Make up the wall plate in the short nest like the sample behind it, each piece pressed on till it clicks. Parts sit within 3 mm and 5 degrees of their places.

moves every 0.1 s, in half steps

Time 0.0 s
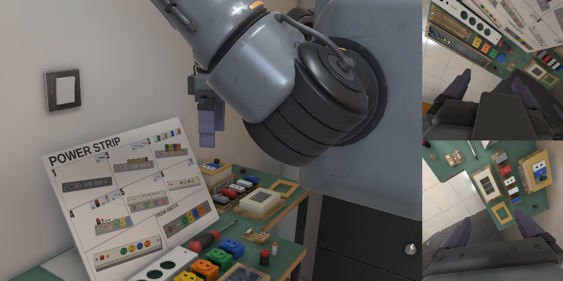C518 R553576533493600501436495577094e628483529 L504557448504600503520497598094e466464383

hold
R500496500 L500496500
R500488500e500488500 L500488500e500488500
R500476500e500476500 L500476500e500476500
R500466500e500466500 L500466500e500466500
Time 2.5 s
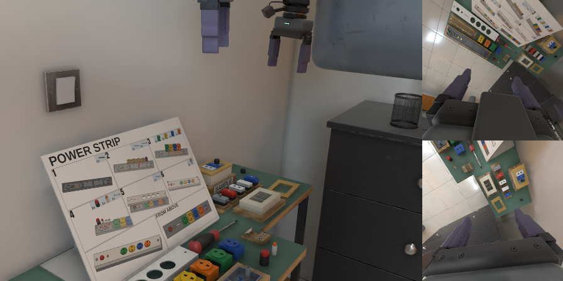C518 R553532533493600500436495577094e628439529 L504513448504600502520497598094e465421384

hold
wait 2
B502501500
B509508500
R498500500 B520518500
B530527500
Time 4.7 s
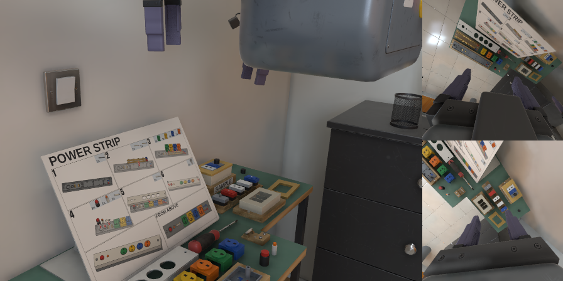C518 R530543531483599502455491589048e612453527 L480513445504600503520497598094e442421380

R504556500497530514500
R504554502499530516500
R508552503499532516500
R508554501497534516500
R506554502497532516500
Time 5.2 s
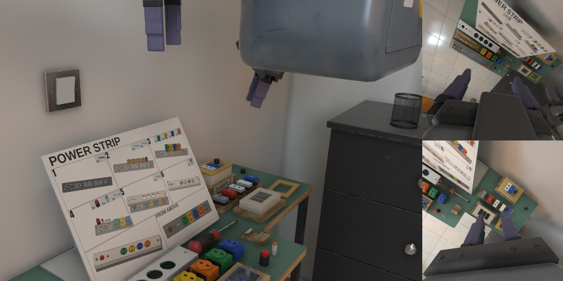C518 R531558531470595507486488598037e617455524 L480513445504600503520497598094e442421380

R506554504499532516500
R508554505499532514500
R508554503497532514500
R506554503497532516500
R506554502499532516500
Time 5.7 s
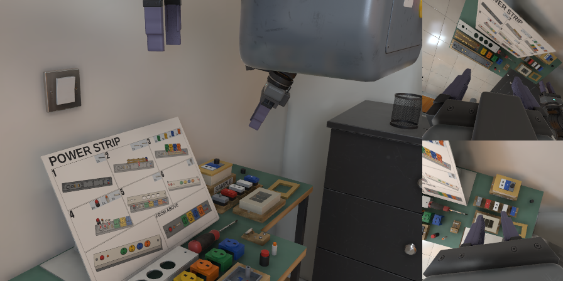C518 R533573532460590516518491598037e618459525 L480513445504600503520497598094e442421380

R506556502499532516500
R506558505499532516500
R506560505497530516500
R506564505497530514500
R502568506499530514500
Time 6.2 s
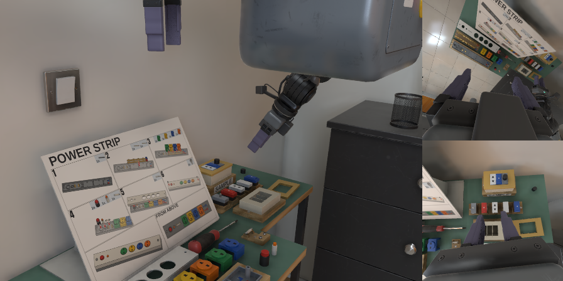C518 R535591534454584528548497588037e618472526 L480513445504600503520497598094e442421380

R500568506499524512500
R497556506501514508500
R495542506500506504500
R496524502500502500500
R498510502
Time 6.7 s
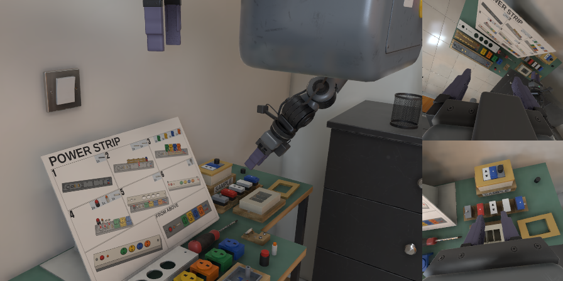C518 R534603535452582532556500583037e617487526 L480513445504600503520497598094e442421380

hold
R500500500
hold
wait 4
R492508505
R483516511
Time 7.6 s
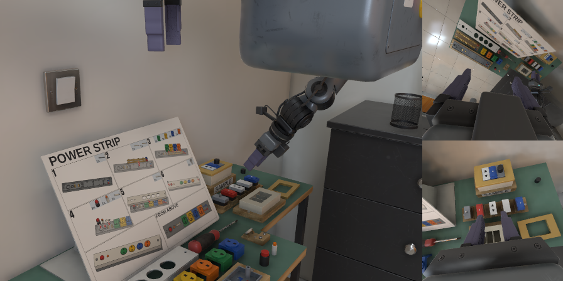C518 R533604536453582532556500583037e617489526 L480513445504600503520497598094e442421380

R468526521
R458538529
R460546525
R467548519
R481548512
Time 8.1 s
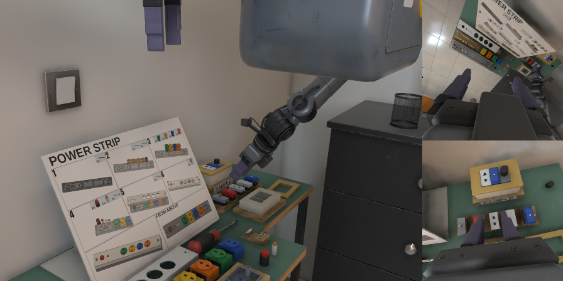C518 R524616542453582532556500583037e612503524 L480513445504600503520497598094e442421381

R492546505
R500538502
R502528500
R500514500
hold
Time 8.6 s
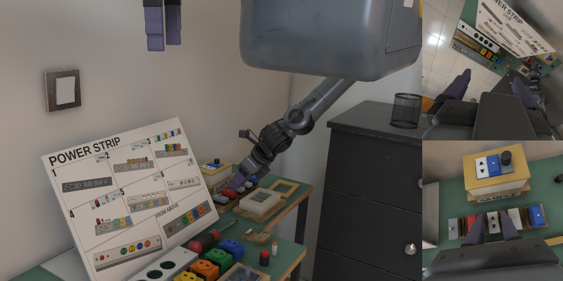C518 R523624542453582532556500583037e609511522 L480513445504600503520497598094e442421381

hold
R500500500500500500463
hold
hold
hold
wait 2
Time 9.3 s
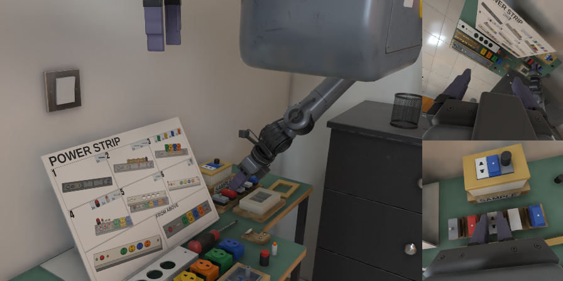C518 R523624542453582532556500583021e609511522 L480513445504600503520497598094e442421380

hold
hold
R500488500
R500474500
R504454498
R507438489
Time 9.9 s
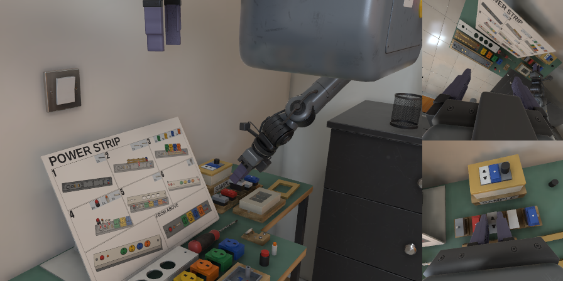C518 R524616542453582532556500583021e611506523 L480513445504600503520497598094e442421380

R516438471
R526450450
R537472435
R540492428
R537510431
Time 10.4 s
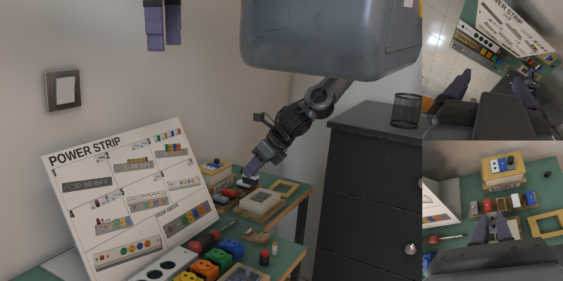C518 R532607526453582532556500583021e616495524 L480513445504600503520497598094e442421380

R531522443
R519528464
R509530485
R502522496
R502510498
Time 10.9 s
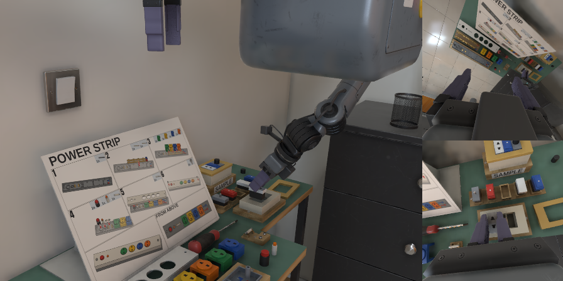C518 R536614519452582532556500583021e617501522 L480513445504600503520497598094e442421380

R500504500
hold
hold
R500500500
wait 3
R500504500
R500506500498502498500
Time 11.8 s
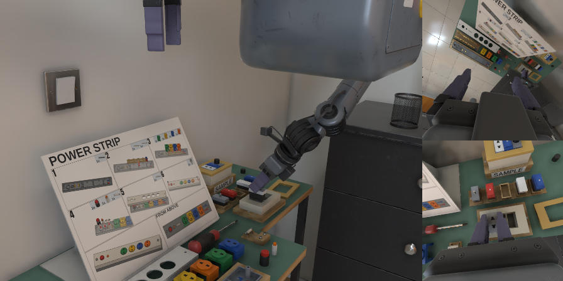C518 R536615519453582532556500583021e617501521 L480513445504600503520497598094e442421380

R500510500
R500512500500500500500
R500510500
hold
hold
R500506500
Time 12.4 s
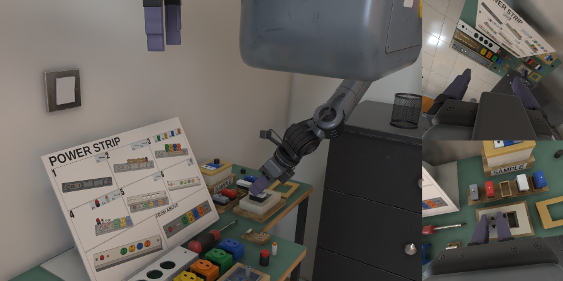C518 R536617519453582532557500582021e617503521 L480513445504600503520497598094e442421380

R500514500
R500520500
R502522498
R502520498
R502524498
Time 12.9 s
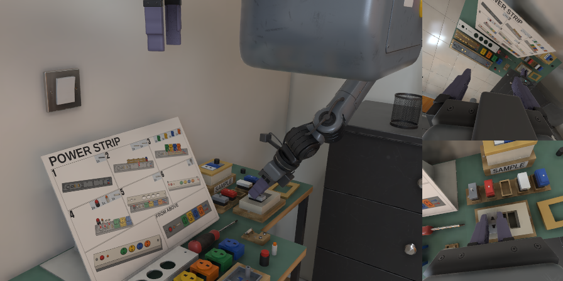C518 R536619519452582532557500582021e616506520 L480513446504600503520497598094e442421381

R504524498
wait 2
R502512498
R502508498
R502504498
R502502498500500498514
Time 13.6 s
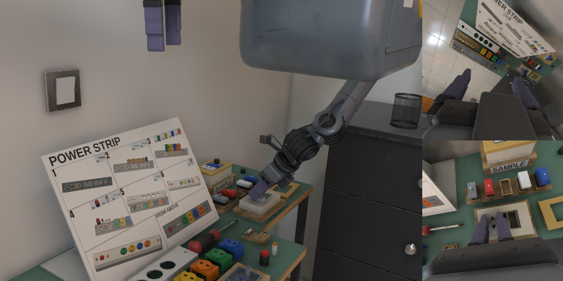C518 R536620519453582532557500582021e616506520 L480513446504600503520497598094e442421381

hold
hold
hold
hold
hold
R500498502
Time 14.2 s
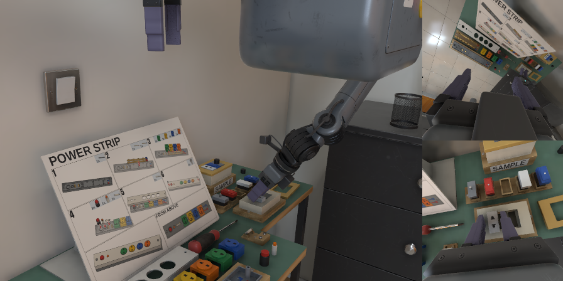C518 R536620519453582532557500582035e616506520 L480513445504600503520497598094e442421380

R500486500
R496472500
R480458506500500500503
R456452508
R431464512498500498500
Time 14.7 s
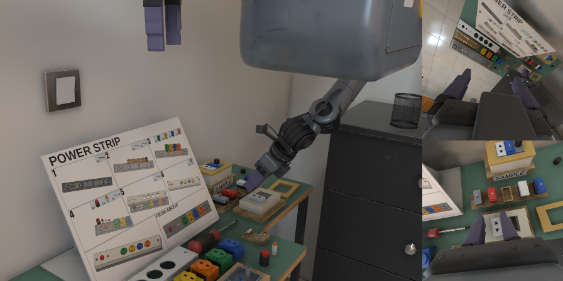C518 R531612520453582532557500582038e616502522 L480513446504600503520497598094e442421380

R415486513
R415502513
R427516510
R450526508
R476530504
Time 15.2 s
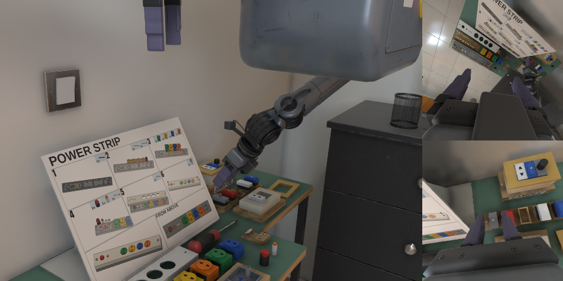C518 R512612523454583532557500582038e608513521 L480513445504600503520497598094e442421381

R494522500
R498510500
R500504500
hold
hold
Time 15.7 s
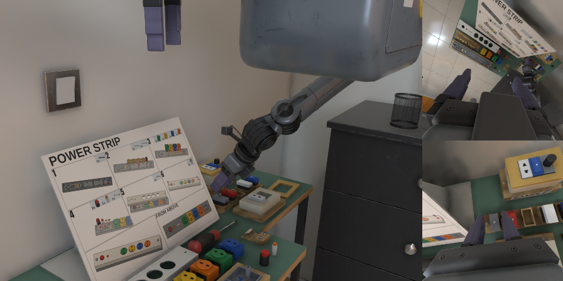C518 R510616523454583531557500582038e606516520 L480513445504600503520497598094e442421380

R500502500
hold
hold
hold
R500506500
R500514500
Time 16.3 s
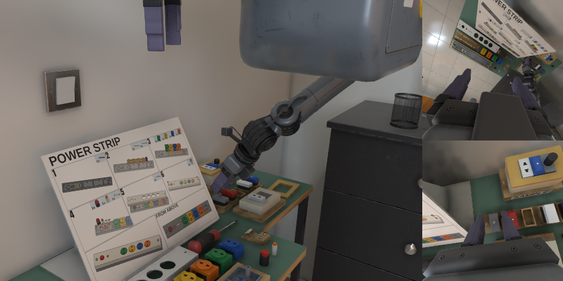C518 R510617523454583531557500582038e606516520 L480513445504600503520497598094e442421380

R500524500
R500530500
R500526500
R500516500
R500508500
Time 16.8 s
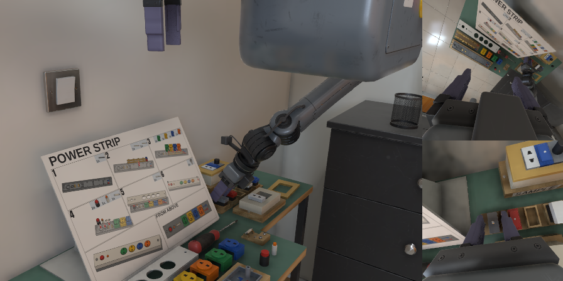C518 R510624523454583532557500582038e604520518 L480513445504600503520497598094e442421380

hold
hold
R502500500500500498462
hold
hold
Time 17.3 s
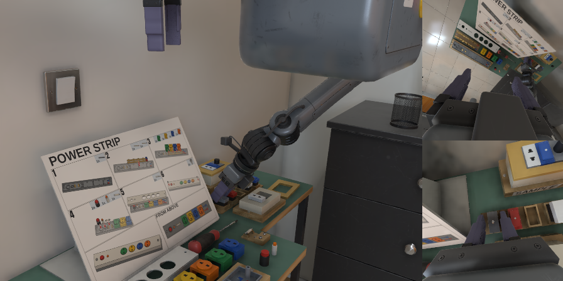C518 R510624523455583531557500582027e604521518 L480513445504600503520497598094e442421380

hold
hold
hold
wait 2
R500484500
R500466500
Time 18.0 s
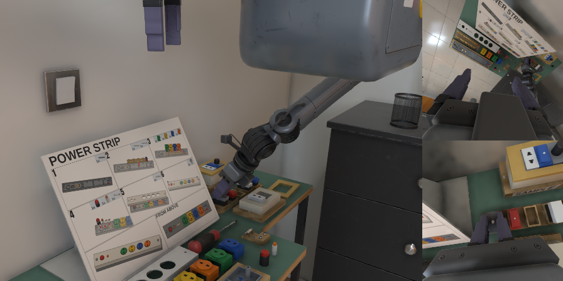C518 R510621523454583531557500582021e605520518 L480513445504600503520497598094e442421380

R508446503
R520432504
R549438508
R573454512
R589478515
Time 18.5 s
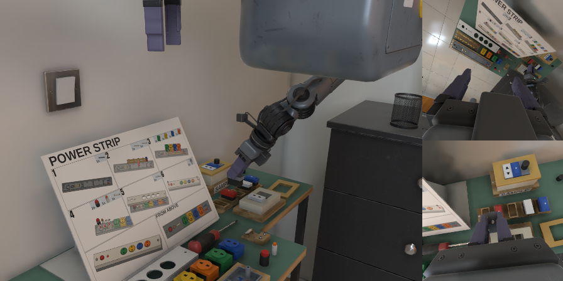C518 R523606525455583531557500582021e613503524 L480513445504600503520497598094e442421380

R594496516
R587510513
R573520512
R547532508
R520536504
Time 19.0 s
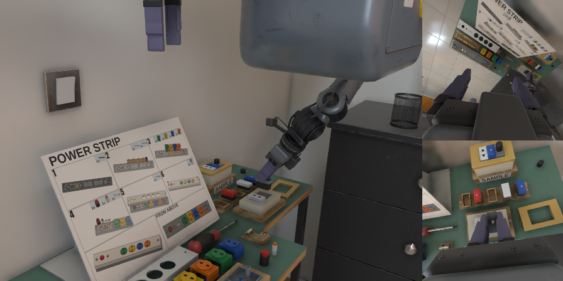C518 R542612529454583531556500583021e618492524 L480513445504600503520497598094e442421380

R508524499
R502510500
hold
R498502500
hold
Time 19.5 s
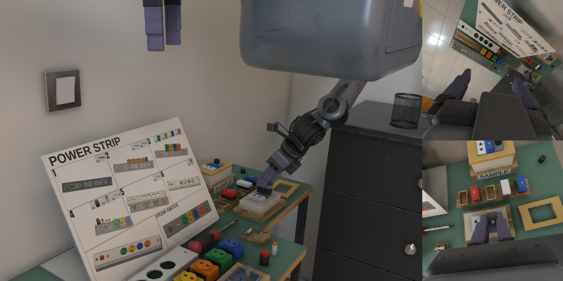C518 R542614528455583531557500582021e618495523 L480513445504600503520497598094e442421380

hold
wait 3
R500502500500500502500
R502506500
R502510500
R500512500500498500500
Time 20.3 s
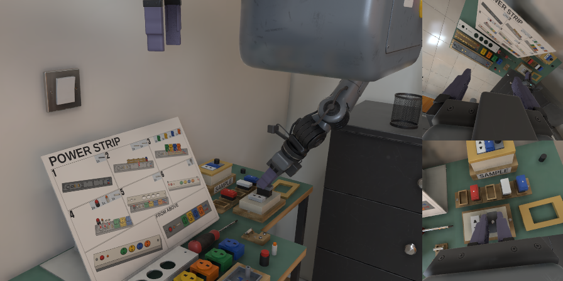C518 R543616528454583531556500583021e618496523 L480513445504600503520497598094e442421380

R500508500
hold
hold
R500508500
R500514500
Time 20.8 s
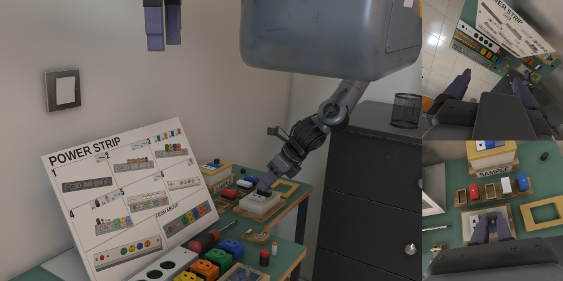C518 R543617529453583531556500583021e618497523 L480513445504600503520497598094e442421380

R500518500
R500522500
R500522500
R502522498
R502522498
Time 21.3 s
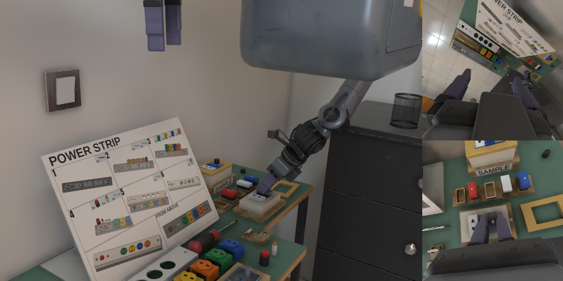C518 R543619529453582531556501583021e618499522 L480513446504600503520497598094e442421381

hold
hold
hold
R502520498
R502522498
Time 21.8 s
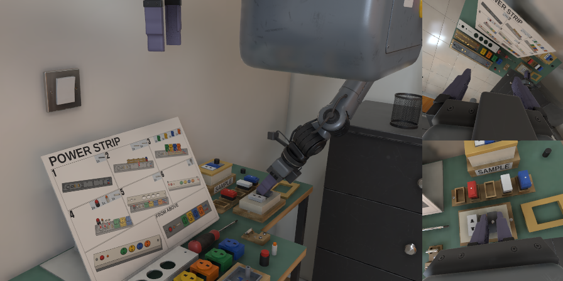C518 R543620529453582531556501583021e618500521 L480513446504600503520497598094e442421381

R502522498500500498500
R502520498
hold
hold
R502512498
R500506500
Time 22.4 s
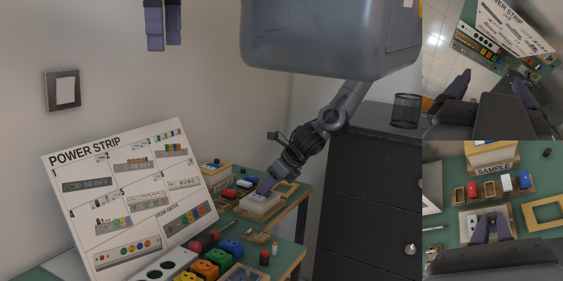C518 R543620529453583531556500583021e617500522 L480513446504600503520497598094e442421381

R500502500
R500500500500500500514
hold
hold
hold
hold
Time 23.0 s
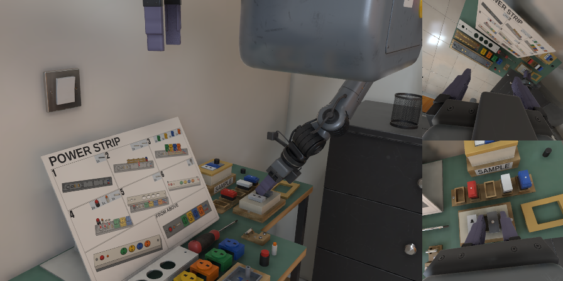C518 R543620528453583531556500583035e618500522 L480513445504600503520497598094e442421380

hold
R500498500
R500484500
R500472502500502500500
R499464510500514500500
R498460520500526500527
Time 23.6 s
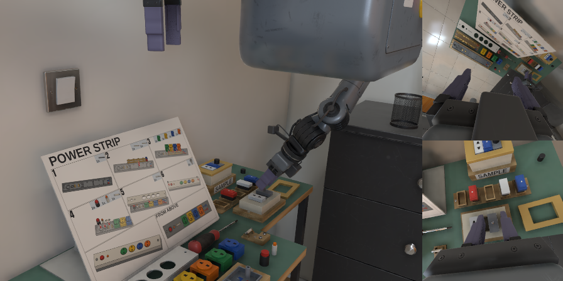C518 R543615529455583534560500580035e618496523 L480513445504600503520497598094e442421380

R496470526500532500500
R496482530500534500500
R494490529500536500500
R496494528500536498500
R496496528500536500500
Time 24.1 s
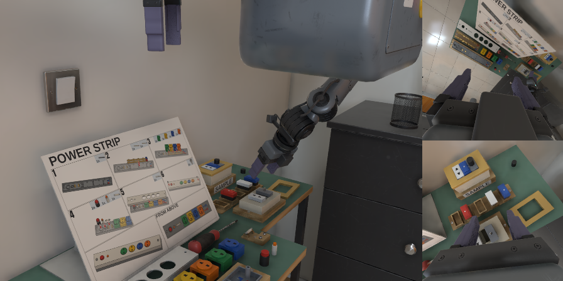C518 R542610537467583545581500559062e617496524 L480513445504600503520497598094e442421380

R496496528502536500500
R498498528502536500500
R498498526500536500500
R496498528500536500500
R496500528500538500500e480530500
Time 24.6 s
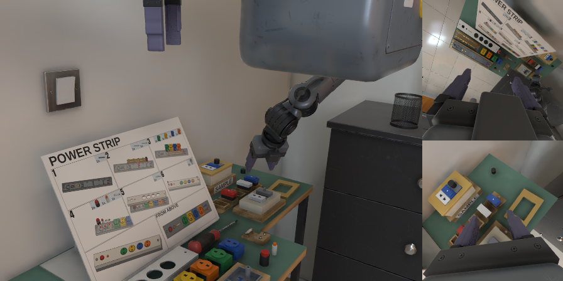C518 R541609545486582555597500524062e614502523 L480513445504600503520497598094e442421380

R498502524500538498500
R498500526500536498500
R498502524500536500500
R498502526500536500500
R498504524500536500500
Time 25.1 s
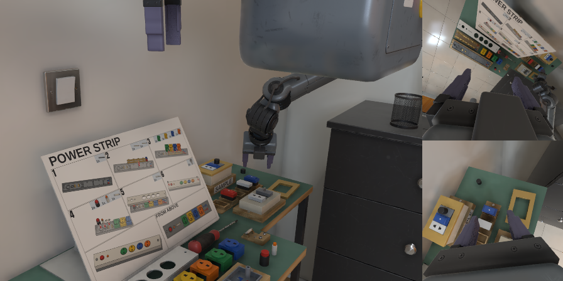C518 R540609553506582556599500489062e608514520 L480513445504600503520497598094e442421381

R498504524500536500500
R498506524500536498500
R498508524502536498500
R498512522502536500500
R500516520500534500500
